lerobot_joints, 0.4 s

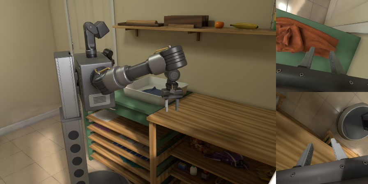R joints 121 43 -117 127 -73 15 94, 432 -289 143, 0 0 -100, -98 22 0, 48. L joints 37 51 63 60 -53 -108 -84, 337 866 96, 8 27 -96, 84 50 22, 40. Torso joints 659. Base. Camera -150 -1420 704, 30 89 -34, 94 -33 -4
{"right_j1.pos": 121.1, "right_j2.pos": 42.9, "right_j3.pos": -116.9, "right_j4.pos": 127.1, "right_j5.pos": -72.7, "right_j6.pos": 14.7, "right_j7.pos": 93.5, "right_grip.pos": 44, "left_j1.pos": 36.9, "left_j2.pos": 50.6, "left_j3.pos": 63.3, "left_j4.pos": 60.2, "left_j5.pos": -52.7, "left_j6.pos": -108.3, "left_j7.pos": -83.7, "left_grip.pos": 36, "t1.pos": 658.7, "forward.pos": 0.0, "left.pos": 0.0, "turn_left.pos": 0.0}

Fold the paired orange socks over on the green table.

{"right_j1.pos": 121.1, "right_j2.pos": 42.9, "right_j3.pos": -117.0, "right_j4.pos": 127.1, "right_j5.pos": -72.7, "right_j6.pos": 14.7, "right_j7.pos": 93.5, "right_grip.pos": 44, "left_j1.pos": 37.6, "left_j2.pos": 55.2, "left_j3.pos": 50.1, "left_j4.pos": 49.1, "left_j5.pos": -48.4, "left_j6.pos": -101.4, "left_j7.pos": -83.4, "left_grip.pos": 36, "t1.pos": 658.7, "forward.pos": 0.0, "left.pos": 0.0, "turn_left.pos": 0.0}
